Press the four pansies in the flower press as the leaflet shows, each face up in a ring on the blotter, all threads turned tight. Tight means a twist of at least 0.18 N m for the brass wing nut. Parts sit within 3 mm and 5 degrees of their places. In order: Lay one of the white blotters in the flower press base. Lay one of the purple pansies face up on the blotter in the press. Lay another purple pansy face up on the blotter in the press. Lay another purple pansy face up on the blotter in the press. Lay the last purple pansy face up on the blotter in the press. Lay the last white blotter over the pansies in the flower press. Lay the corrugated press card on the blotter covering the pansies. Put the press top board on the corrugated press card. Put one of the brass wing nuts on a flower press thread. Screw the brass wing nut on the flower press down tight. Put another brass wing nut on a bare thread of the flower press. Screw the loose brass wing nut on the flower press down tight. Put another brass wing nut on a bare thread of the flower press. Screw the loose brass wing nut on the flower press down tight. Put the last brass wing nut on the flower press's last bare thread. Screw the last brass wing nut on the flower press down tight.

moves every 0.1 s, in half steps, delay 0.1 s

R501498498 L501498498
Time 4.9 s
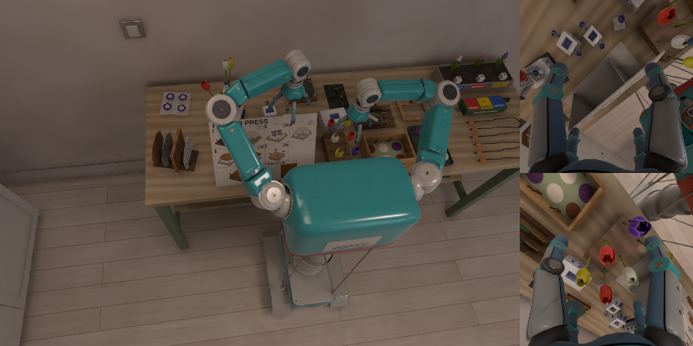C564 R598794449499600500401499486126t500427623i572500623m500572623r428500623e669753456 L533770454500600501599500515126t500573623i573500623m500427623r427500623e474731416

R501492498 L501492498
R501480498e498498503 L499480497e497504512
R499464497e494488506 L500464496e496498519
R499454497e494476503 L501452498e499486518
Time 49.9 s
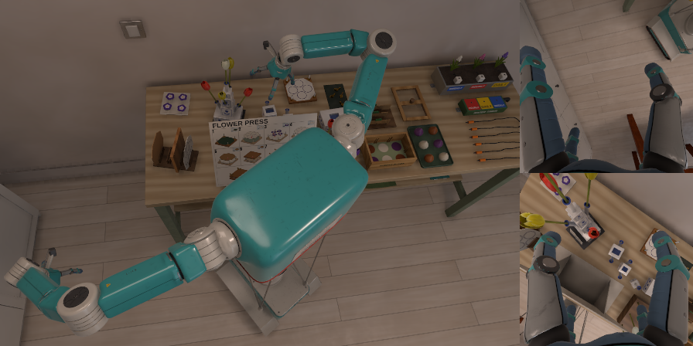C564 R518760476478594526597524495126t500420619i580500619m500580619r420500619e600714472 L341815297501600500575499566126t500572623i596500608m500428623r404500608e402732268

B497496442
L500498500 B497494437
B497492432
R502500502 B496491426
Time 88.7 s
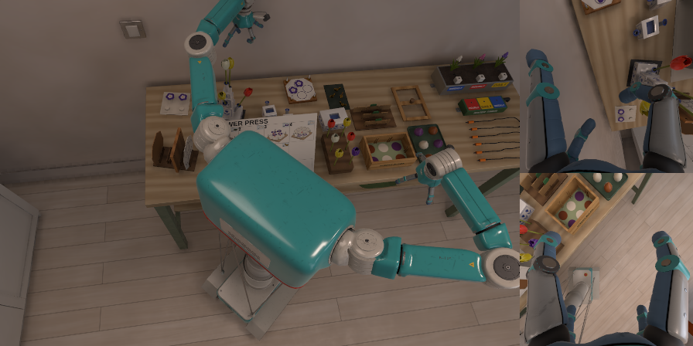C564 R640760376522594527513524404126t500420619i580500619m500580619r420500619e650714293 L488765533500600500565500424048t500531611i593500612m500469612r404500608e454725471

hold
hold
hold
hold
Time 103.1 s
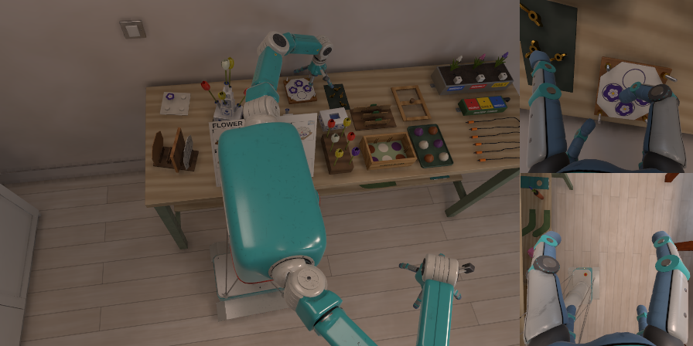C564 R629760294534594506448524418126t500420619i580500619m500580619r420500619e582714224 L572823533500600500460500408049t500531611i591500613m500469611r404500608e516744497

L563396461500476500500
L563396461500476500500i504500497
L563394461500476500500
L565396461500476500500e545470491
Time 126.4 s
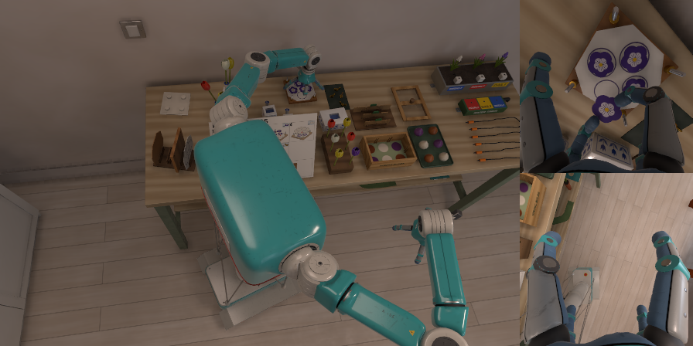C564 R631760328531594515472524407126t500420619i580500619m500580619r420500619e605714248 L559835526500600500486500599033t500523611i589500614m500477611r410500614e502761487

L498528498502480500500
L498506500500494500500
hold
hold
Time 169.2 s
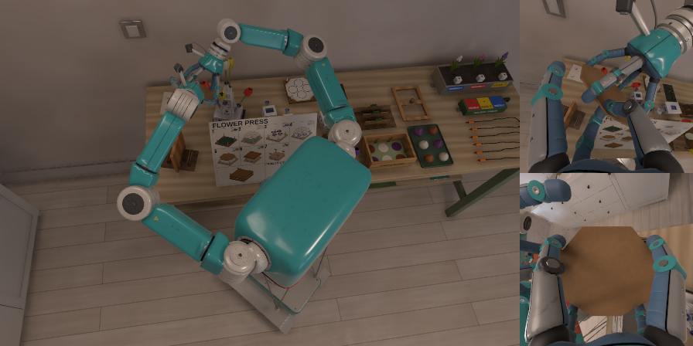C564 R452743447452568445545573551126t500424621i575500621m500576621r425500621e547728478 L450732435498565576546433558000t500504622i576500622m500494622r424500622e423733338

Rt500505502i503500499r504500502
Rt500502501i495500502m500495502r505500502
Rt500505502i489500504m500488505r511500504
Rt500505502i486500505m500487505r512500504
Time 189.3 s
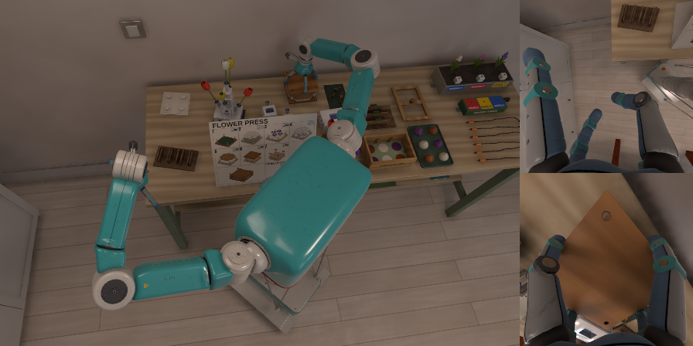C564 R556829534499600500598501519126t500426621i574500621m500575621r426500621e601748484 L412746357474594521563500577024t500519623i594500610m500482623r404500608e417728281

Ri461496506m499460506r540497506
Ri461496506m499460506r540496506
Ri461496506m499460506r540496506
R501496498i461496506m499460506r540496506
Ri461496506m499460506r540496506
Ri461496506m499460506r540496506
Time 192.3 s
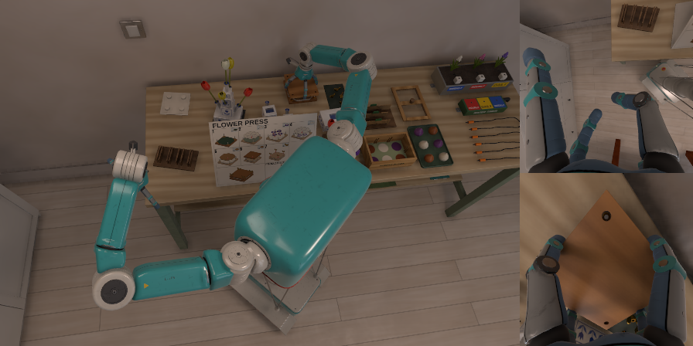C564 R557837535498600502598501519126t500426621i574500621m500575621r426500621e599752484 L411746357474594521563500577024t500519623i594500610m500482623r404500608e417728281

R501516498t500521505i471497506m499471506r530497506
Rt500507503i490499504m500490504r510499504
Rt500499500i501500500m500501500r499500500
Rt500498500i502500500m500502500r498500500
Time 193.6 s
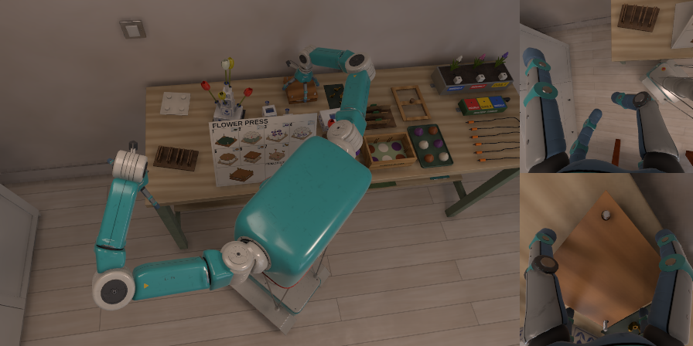C564 R557840535498600502598501519126t500417616i583500616m500583617r417500616e599753484 L411746357474594521563500577024t500519623i594500610m500482623r404500608e417728281

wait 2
R500468500t500503502i498500502m500495503r502500502
R503442499500498500500t500510507i490500507m500488507r510500507
R513438498500486500500t500510506i489500506m500488506
R527450498500468500500t500510504i487500505m500488504r513500505
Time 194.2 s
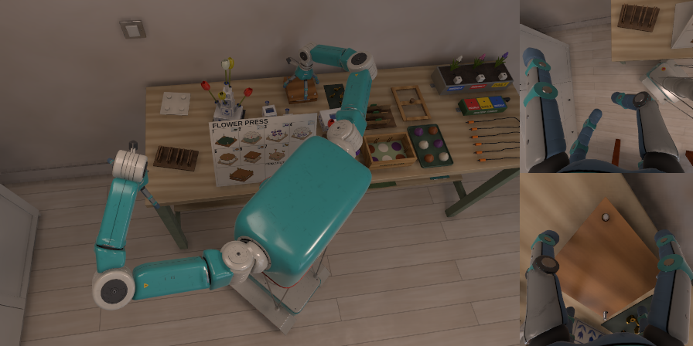C564 R557832535498600502598501521126t500423621i579500620m500577621r421500620e602748483 L411746357474594521563500578024t500519623i594500610m500482623r404500608e417728281

R543472498500442500500t500509501i487500502m500489501r514500502
R556492496501420498500i488500500m500487500r512500500
R560500497498410499500i488500500m500489500r511500500
R559502498498406499500t500503500i488500500m500488500r511500500
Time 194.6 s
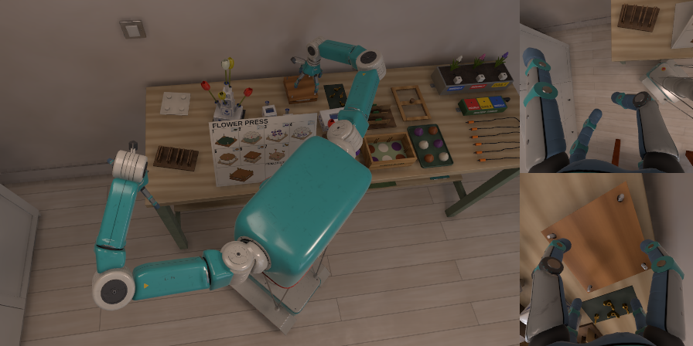C564 R566828535498600503582500557117t500433623i564500623m500563623r436500623e607745481 L411746357474594521563500577024t500519623i594500610m500482623r404500608e417728281

R559504498498404499500t500509500i488500500m500488500r512500500
R559506496498404499500t500510500i488500500m500488500r512500500
R560508497500404500500t500510500i488500500m500488500r512500500
R558512497500404500500t500509500i488500500m500488500r512500500
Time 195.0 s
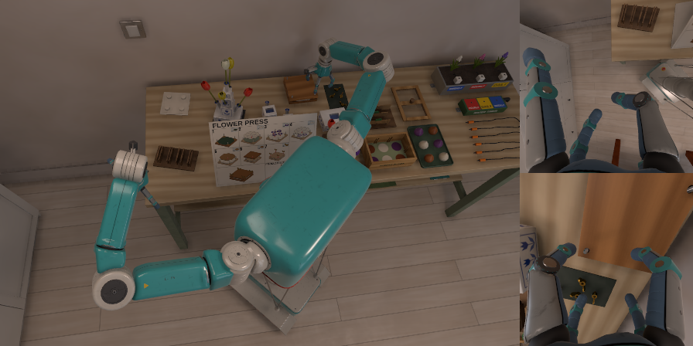C564 R580830534499600501516500599091t500443623i548500623m500547623r451500623e614744477 L411746357474594521563500577024t500519623i594500610m500482623r404500608e417728281

R559514498498406499500t500509500i488500500m500488500r512500500
R558516497498410499500t500509500i488500500m500488500r512500500
R553516497499430502500t500510500i488500500m500488500r512500500
R546514497500454500500t500510500i488500500m500488500r512500500
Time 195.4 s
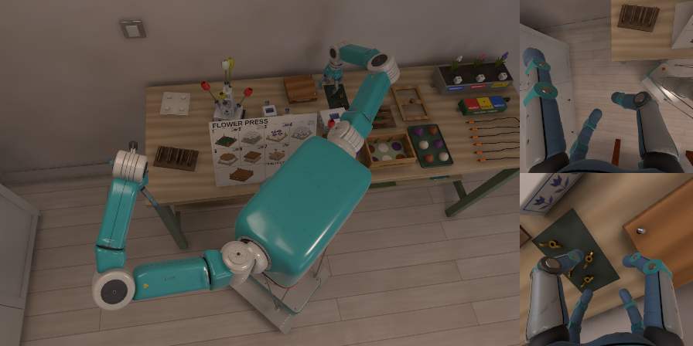C564 R591833534500600500457500590069t500453623i536500623m500535623r463500623e617744476 L411746357474594521563500577024t500519623i594500610m500482623r404500608e417728281

R527508498500476500500t500512500i488500500m500489500r512500500
R508502498t500512500i495500500m500494500r506500500
Rt500512500i495500500m500495500r506500500
R500498500t500512500
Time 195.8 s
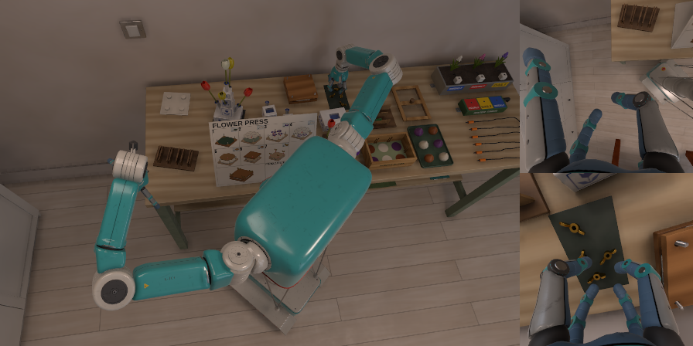C564 R597835534499600500438500578041t500468623i524500623m500523623r476500623e618744475 L411746357474594521563500577024t500519623i594500610m500482623r404500608e417728281

Rt500503499i493500498m500493498r507500498
Rt500510495i482500492m500483492r518500492
Rt500503499i497500499m500497499r504500499
Rt500510497i491500496m500491496r509500496
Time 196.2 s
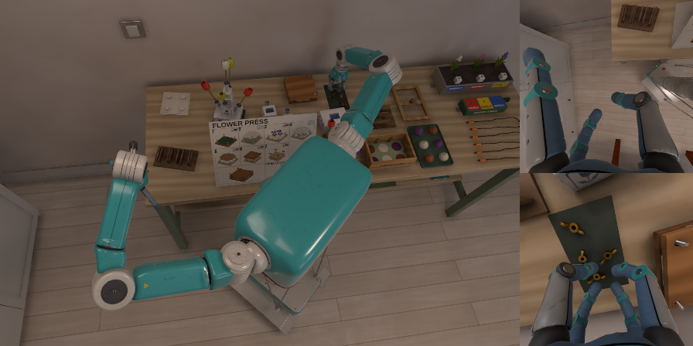C564 R598835534500600500438500579025t500477622i516500621m500515621r484500621e618744475 L412746357474594521563500577024t500519623i594500610m500482623r404500608e417728281

Rt500513495i487500492m500487492r514500492
Rt500497501i505500502m500506502r494500502
Rt500493504i513500505m500513505r487500505
Ri513500506
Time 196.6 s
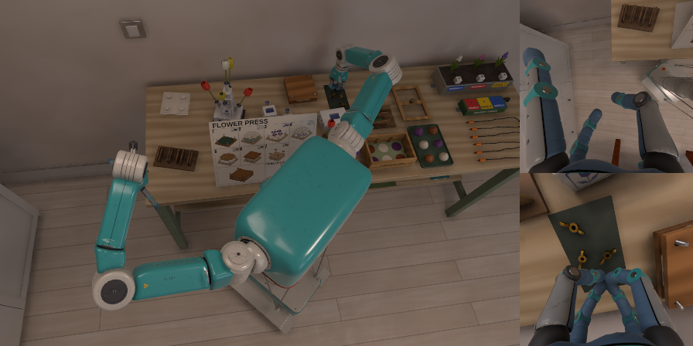C564 R597835534500600500438500579013t500485620i510500619m500511619r490500619e618744475 L412746357474594521563500577024t500519623i594500610m500482623r404500608e417728281

hold
hold
R500504493500488500500t500501500i499500500m500499500r501500500
R498510487500474500500t500505498i493500497m500494498r506500498e497496501
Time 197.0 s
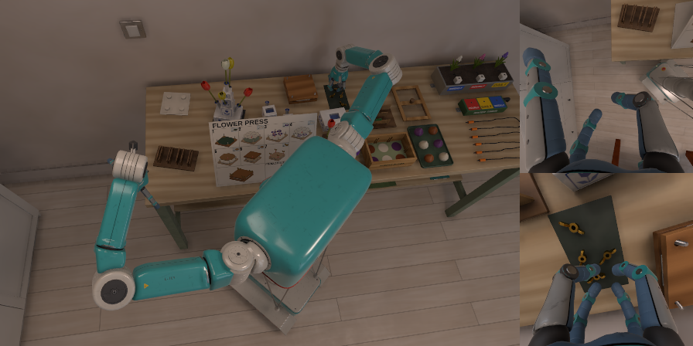C564 R597835534500600500438500579027t500479623i520500623m500520623r480500623e618744475 L412746357474594521563500577024t500519623i594500610m500482623r404500608e417728281

R498512485500454500500t500501500i498500500m500499500r501500500
R498510485500434500500t500503499i495500498m500496498r504500498
R499512486500426500500t500500501i501500501m500501501r499500501
R498514487499428502500t500501500i498500500m500498500r502500500
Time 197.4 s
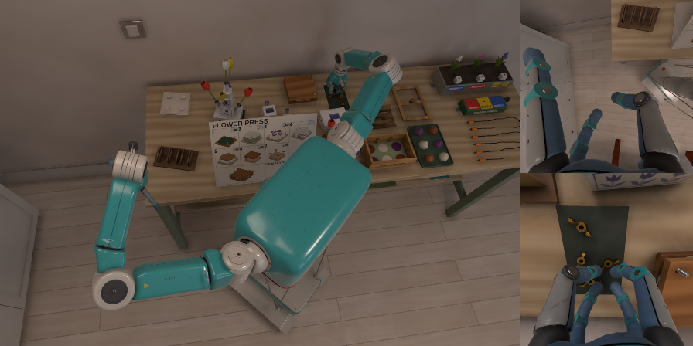C564 R597838531500600500416500554022t500482622i516500622m500517622r483500622e618744475 L411746357474594521563500578024t500519623i594500610m500482623r404500608e417728282

R499516490499444502500t500504498i494500497m500494498r506500498
R500516493500464500500t500501500i499500500m500500501r500500501
R500520496500482500500t500499501i503500501m500503501r497500501
R501522498t500500502i501500503m500500502r500500502
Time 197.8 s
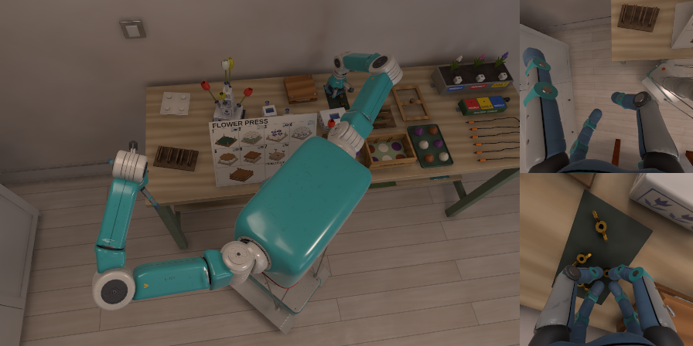C564 R596842529500600500401500513017t500484622i513500621m500515622r486500622e618746475 L411746357474594521563500577024t500519623i594500610m500482623r404500608e417728282

R503514499t500503501i498500502m500497501r503500501
Rt500505501
R501500498t500505500i494500500m500495500r505500500
Rt500506500i494500500m500495500r505500500
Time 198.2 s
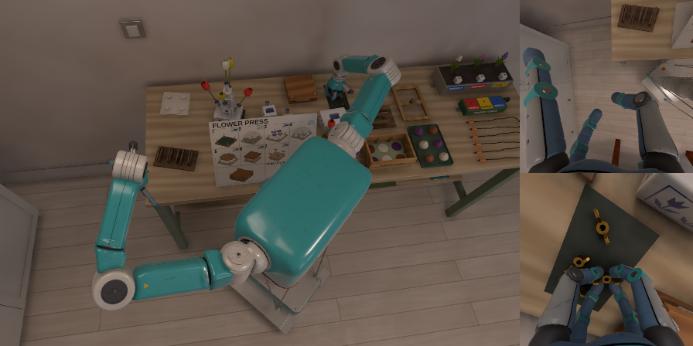C564 R596845529500600500401500512013t500487624i514500624m500513623r487500623e618747476 L411746357474594521563500577024t500519623i594500610m500482623r404500608e417728282

Ri493500499m500497500r505500500
Rt500503498i495500497m500496498r504500498
Rt500506496i490500494m500490494r509500495
Rt500508495i488500493m500488493r511500493
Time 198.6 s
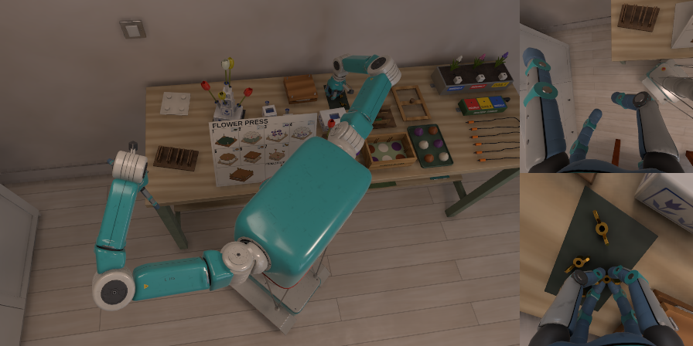C564 R596845529500600500401500512010t500489624i512500625m500513624r488500624e618747476 L411746357474594521563500577024t500519623i594500610m500482623r404500608e417728282

Rr510500494
Rt500507496m500490495
hold
hold
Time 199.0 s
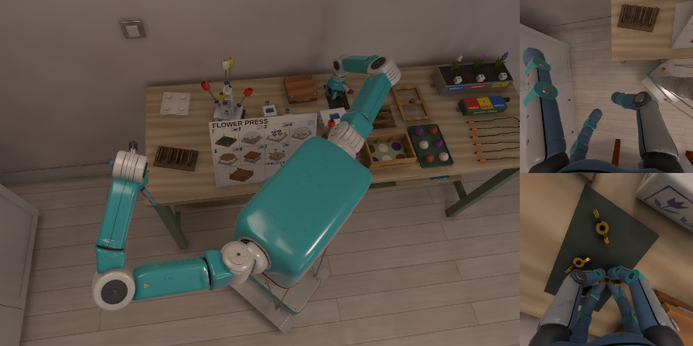C564 R596845529500600500401500512009t500489623i511500623m500512623r489500623e618747476 L411746357474594521563500578024t500519623i594500610m500482623r404500608e417728282

R500472500
R495444501500498500500
R465434512502484501500
R432442520502466501500
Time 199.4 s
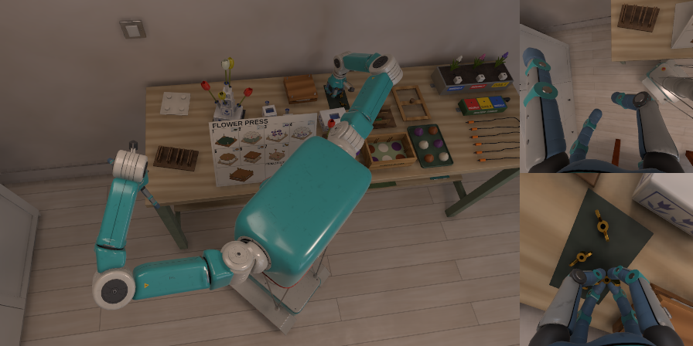C564 R595838529500600500400500510009t500489623i511500623m500512623r489500623e619743475 L412746357474594521563500578024t500519623i594500610m500482623r404500608e417728282

R405454529500446500500
R393464534500432500500e447524534
R386470534500426500500
R386470534500424500500
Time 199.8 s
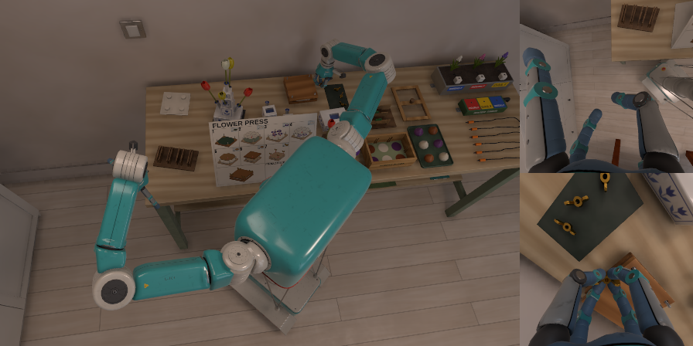C564 R577829535500600500404500474009t500489623i511500623m500512623r489500623e612745479 L412746357474594521563500577024t500519623i594500610m500482623r404500608e417728282

R387470532499424502500
R389472534499428502500
R397482531500436500500
R415496526502448501500
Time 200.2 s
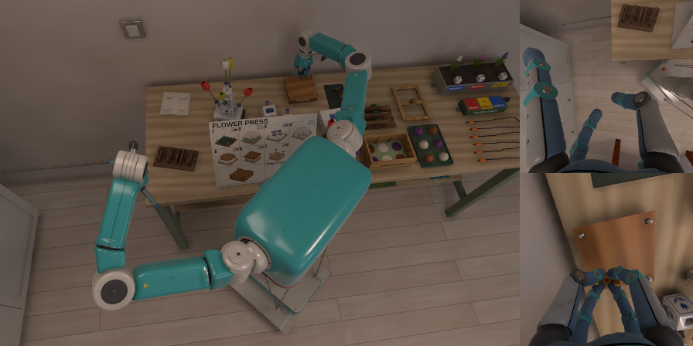C564 R549823543500600499437499422009t500489623i511500623m500512623r489500623e588755487 L412746357474594521563500577024t500519623i594500610m500482623r404500608e417728281

R450520514502470501500
R481538505500488500500
R499528502
R503508499502500501500
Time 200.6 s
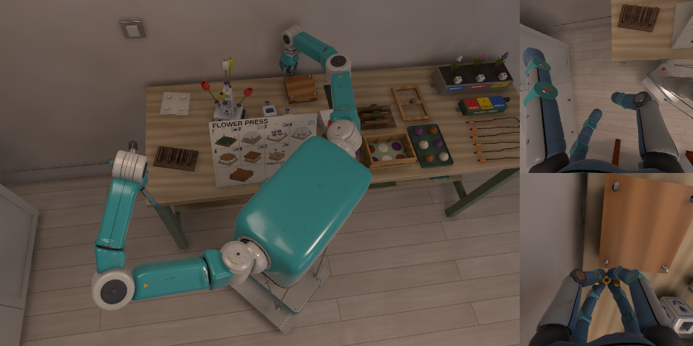C564 R539828546500600499454500411009t500489623i511500623m500512623r489500623e579760487 L411746357474594521563500577024t500519623i594500610m500482623r404500608e417728281

hold
hold
hold
hold
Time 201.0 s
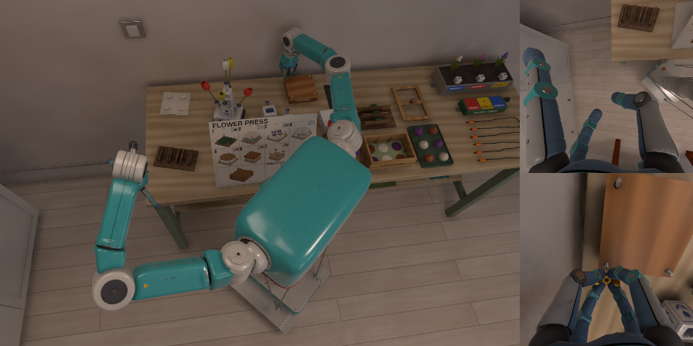C564 R539828546500600500454500411009t500489623i511500623m500512623r489500623e580760487 L411746357474594521563500578024t500519623i594500610m500482623r404500608e417728281

hold
R506508501
R512518503498500499500
R509516501i490501495m500489494r510501495
R503508499
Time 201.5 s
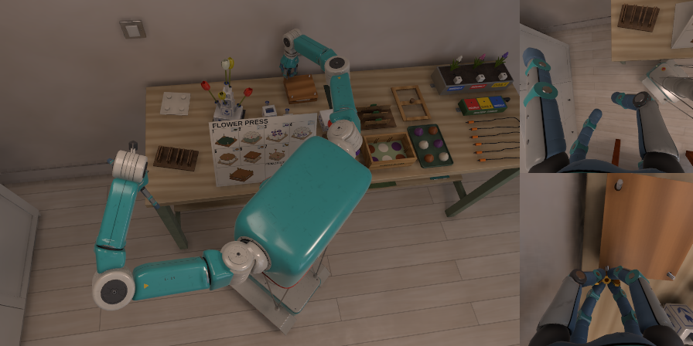C564 R540831547500600500454500411009t500489623i511500623m500512623r489500623e579761487 L411746357474594521563500577024t500519623i594500610m500482623r404500608e417728281

R498504499
R498504499
R498506499
R499506497
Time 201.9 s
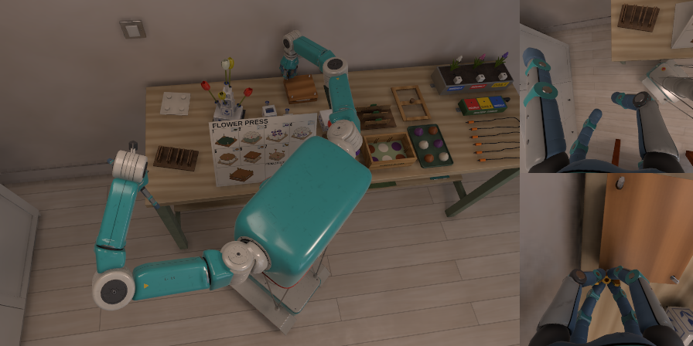C564 R540833547500600499454500411009t500489623i511500623m500511623r489500623e578763487 L411746357474594521563500577024t500519623i594500610m500482623r404500608e417728281

R499508497
R500506500
R500506500
R503504499i490501495r509501495
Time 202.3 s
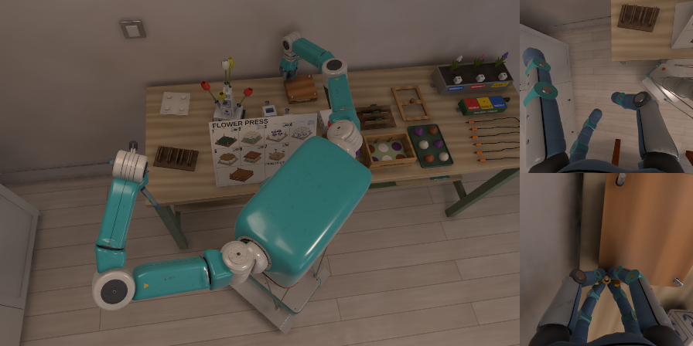C564 R540835546500600499454500411009t500489623i511500623m500512623r489500623e577764487 L411746357474594521563500577024t500519623i594500610m500482623r404500608e417728281

Ri490501495r509501495
Ri490501495r509501495
Ri490501495r509501495
Rt500506497i490501495r509501495
R500504500500508500500t500508496i488501494m500487493r511501494
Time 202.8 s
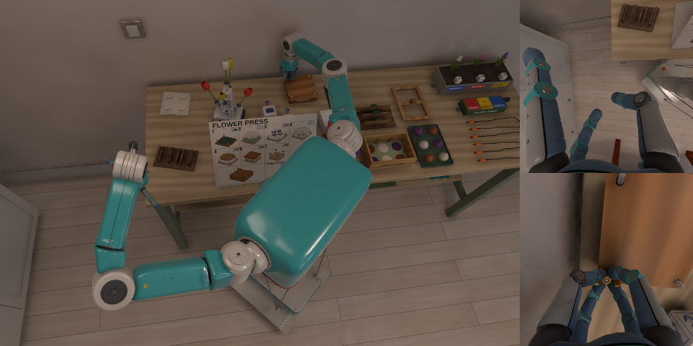C564 R540835546500600500454500411009t500489623i511500623m500512623r489500622e578764487 L411746357474594521563500577024t500519623i594500610m500482623r404500608e417728281

R501502498500548500500t500510495i484501491m500483490r515501492e499494502
R501500498501592498500i483501491r515501492
R501500498501612498500t500511494i483501490r515501492
R501500498501616498500i483501490r515501491
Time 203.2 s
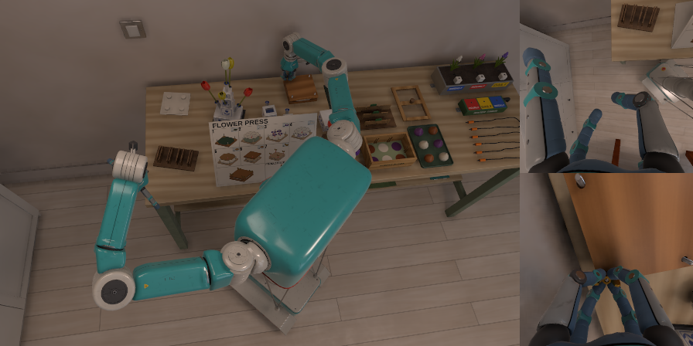C564 R540835546500600500414500449008t500489623i511500623m500511623r489500622e578763487 L411746357474594521563500578024t500519623i594500610m500482623r404500608e417728282

R501500498500618500500i483501490r515501491
R501500498500618500500i484501490r515501491
R499500497501616498500i484501491r515501492e496494502
R498500499501616498500t500508495i488501493m500487493r512501494
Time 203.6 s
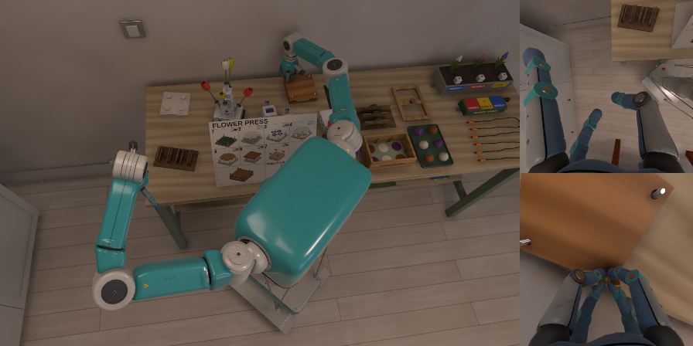C564 R540835546500600500403500523008t500489623i511500623m500511622r489500622e578763487 L412746357474594521563500577024t500519623i594500610m500482623r404500608e417728282

R500498500500616500500t500503499i496500498m500495498r504500498
R500496500500616500500t500499500i501500500m500501500r499500500
R500494500501616498500t500498500i502500500m500502500r498500500
R500494500501616498500t500497500i503500500m500503500r497500500e497492501
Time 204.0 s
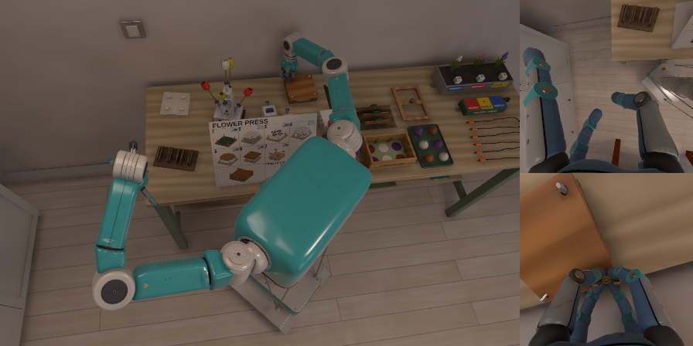C564 R540835546500600500465500594012t500487624i513500623m500512623r487500623e578762487 L412746357474594521563500577024t500519623i594500610m500482623r404500608e417728282

R500492500501616498500t500497500i503500500m500504500r497500500
R501492498501616498500i503500500m500502500r498500499
R501494498501616498500r499500499
R503490499501606498500
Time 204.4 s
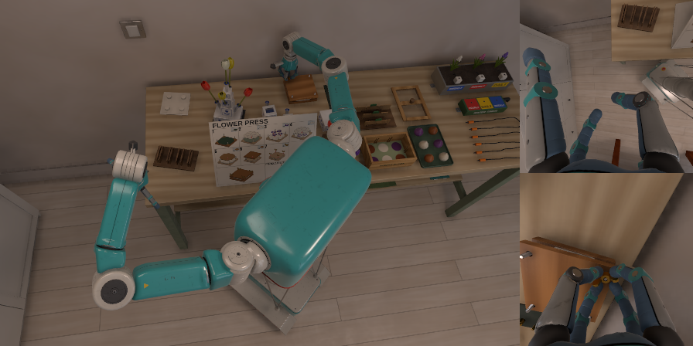C564 R540834547500600500549500587017t500484624i516500623m500515623r484500623e577761487 L411746357474594521563500577024t500519623i594500610m500482623r404500608e417728282

R501476498i501500499r500500499e505482499
R500464500502496501500i500500499e509472501
R501472498501442503500r501500499
R501488498499406502500m500501500r501500500
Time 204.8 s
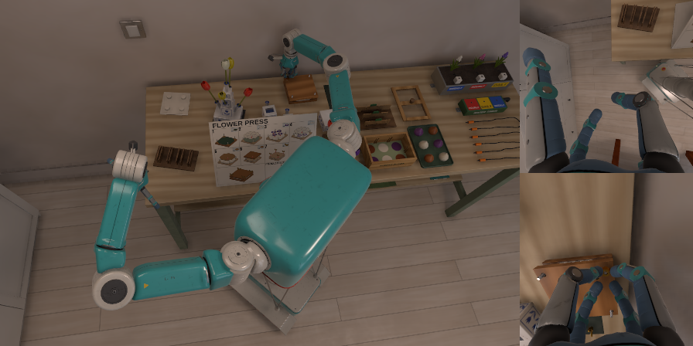C564 R540829546500600501554500584017t500484624i517500623m500515623r484500622e579757487 L411746357474594521563500578024t500519623i594500610m500482623r404500608e417728281

R503498499497392501500t500499499r500500501
R502498501499390502500
R501498498499388502500t500499500
R501498498500388500500m500501500
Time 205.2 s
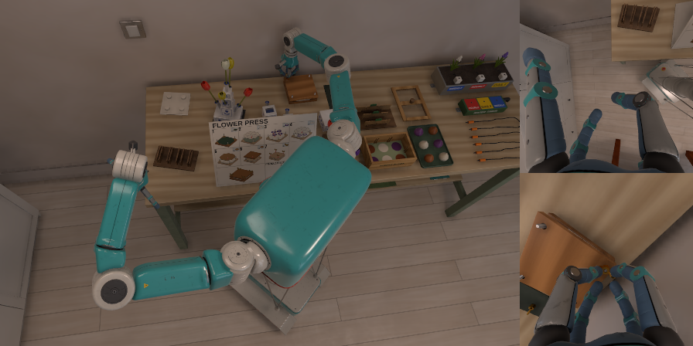C564 R540829547500600500485500599019t500484623i517500623m500516623r484500623e579758487 L411746357474594521563500578024t500519623i594500610m500482623r404500608e417728281

R501498498500388500500e501500498
R501498498499388502500
R500496500499388502500
R501498498499388502500
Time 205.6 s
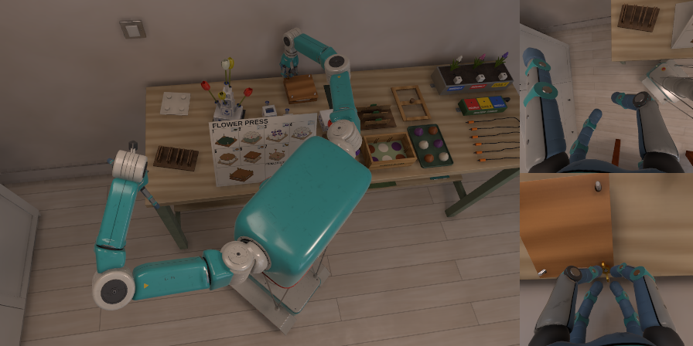C564 R540829546500600500416500554020t500483623i517500623m500517623r484500623e579759487 L411746357474594521563500577024t500519623i594500610m500482623r404500608e417728281

R501496498499388502500e500498500
R503498499499388502500
R500496500499388502500
R501498498499388502500
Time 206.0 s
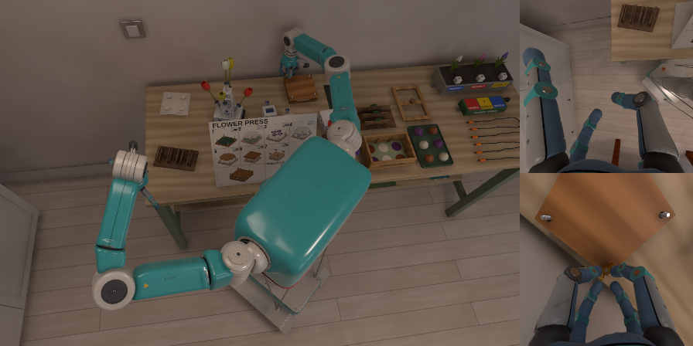C564 R540829547500600500404500473020t500483623i517500623m500517623r484500623e579759487 L411746357474594521563500578024t500519623i594500610m500482623r404500608e417728282

R503506499499388502500
R503514499502404501500e496506502
R501520498502482501500e495506501
R501518498500568500500e494508499
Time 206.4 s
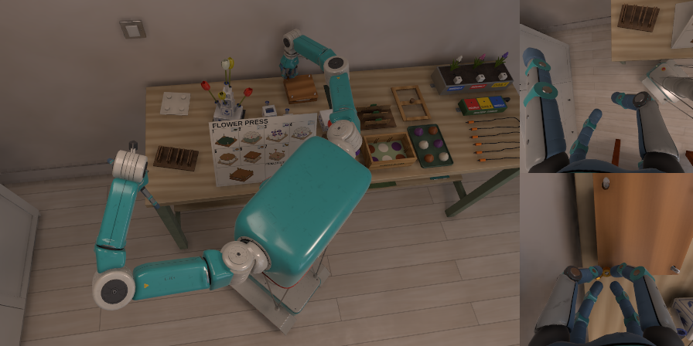C564 R540831546500600500444500417020t500483623i517500623m500517623r484500623e579761487 L411746357474594521563500577024t500519623i594500610m500482623r404500608e417728282

R501512498501608498500e496508500
R501502498501614498500i500500501e499502502
R500498500501616498500
R500498500501616498500
